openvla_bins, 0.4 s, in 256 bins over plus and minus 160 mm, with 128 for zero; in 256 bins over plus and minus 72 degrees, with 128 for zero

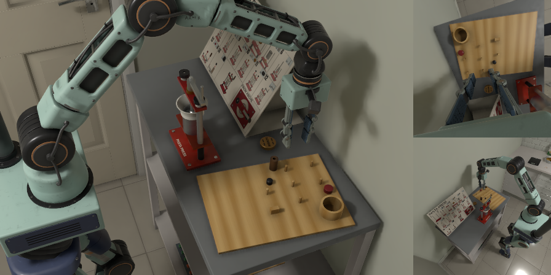R 223 -3 1293, 0 71 70, -94 25 -25, 40. Base. Camera 1089, -1 -71 -71

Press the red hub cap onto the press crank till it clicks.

182 176 144 128 128 128 74 128 128 128
